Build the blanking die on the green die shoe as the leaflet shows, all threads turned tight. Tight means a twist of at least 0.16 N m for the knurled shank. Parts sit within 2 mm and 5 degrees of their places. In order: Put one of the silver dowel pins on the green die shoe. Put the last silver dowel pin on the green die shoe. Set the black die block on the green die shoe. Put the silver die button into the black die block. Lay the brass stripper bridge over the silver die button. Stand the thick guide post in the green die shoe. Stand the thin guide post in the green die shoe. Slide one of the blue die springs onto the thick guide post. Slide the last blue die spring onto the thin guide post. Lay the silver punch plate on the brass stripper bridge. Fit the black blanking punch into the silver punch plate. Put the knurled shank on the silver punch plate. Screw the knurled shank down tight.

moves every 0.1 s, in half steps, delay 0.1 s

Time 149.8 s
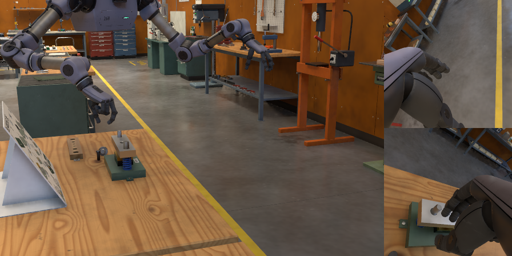C515 R416605681500600499597500477031t515524624i523570625m505570625r489540566l473537560e320543724 L580574815500600500419500559096t515512623i526395624m505394625r484394622l460398603e494557862

R469552533500528500500
R480560521500526500500
R487558511502524501500
R491554507502522501500
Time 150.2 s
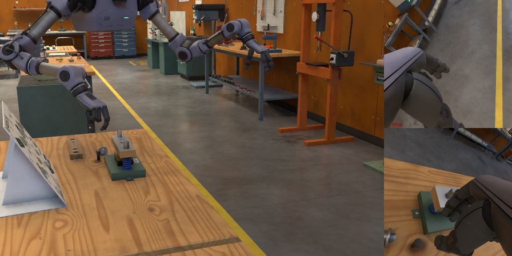C515 R409617687500600500590500457032t515524624i523571625m505570625r489540566l473537560e320552739 L580574815500600500419500559096t515512623i526395624m505394625r484394622l460398603e494557862

R496546502500518500500
R501540503500516500500
R502530501500510500500
R500524500500506500500
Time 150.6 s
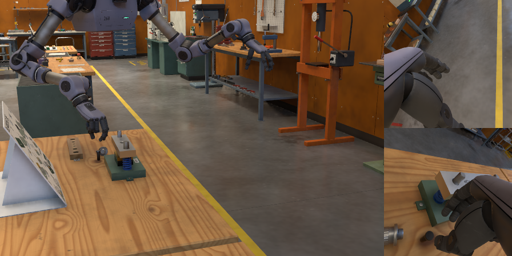C515 R409624687500600501585500447032t515524624i523571625m505570625r489540566l473537560e325559747 L580574815500600500419500559096t515512623i526395624m505394625r484394622l460398603e494557862

R498514499
hold
hold
hold
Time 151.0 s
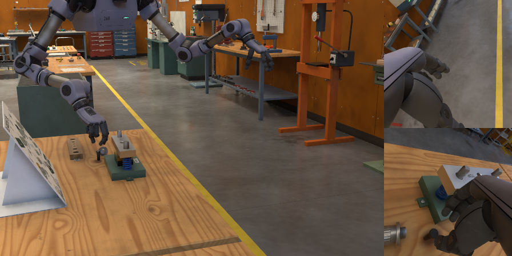C515 R409627687500600500584500446032t515524624i523571625m505570625r489540566l473537560e326560748 L580574815500600500419500559096t515512623i526395624m505394625r484394622l460398603e494557862

R501512503t500501500i500499500m500499500
R500526504t500502500i500498500m500498500
R501534503498500499500t500504500
R499532502t501508498i500497499m500497499r500500498l500500498
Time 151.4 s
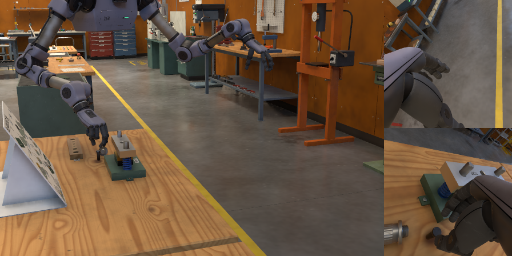C515 R409631688500600500584500446028t515526624i522569625m505569625r489540566l473537560e328562751 L580574815500600500419500559096t515512623i526395624m505394625r484394622l460398603e494557862

R498526499t501500500i500499500m500499500r500501500l500500499
R500518500t500498500r500500501l500500501
R500510500r500500501l500500501
hold
